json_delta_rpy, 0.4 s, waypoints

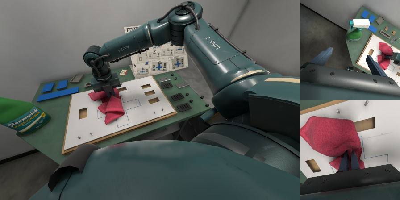R 486 -53 41, 1 0 -100, -17 -99 0, 8. L 396 302 309, 46 7 -88, 14 -99 -1, 105. Base. Head -31 49. Camera 95 -40 418, 56 -34 -76, -52 -86 0

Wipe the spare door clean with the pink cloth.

{"right": {"position": {"x": -17.5, "y": -106.3, "z": 0.0}, "rotation": {"roll": -0.5, "pitch": 0.7, "yaw": 0.3}, "grip": 0.04}, "left": {"position": {"x": 0.9, "y": -0.9, "z": 0.6}, "rotation": {"roll": 0.1, "pitch": 0.0, "yaw": 0.0}}, "base": {"forward": -0.1, "left": -0.1, "turn_left": 0.0}}
